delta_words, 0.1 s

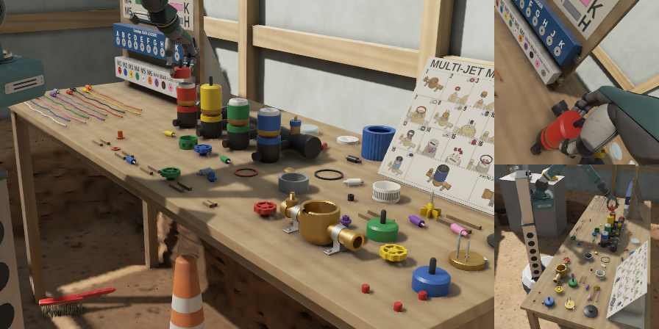R -190 332 1841, 0 100 0, 59 0 81, 51, tips 15 13 124, 24 79 125, 7 80 125. Base. Camera 504, 0 32 95, 100 -1 0

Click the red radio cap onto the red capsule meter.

R right 16 down 8 away 5 cw 1 close 15t501513499i500493499m500493498 B500500500
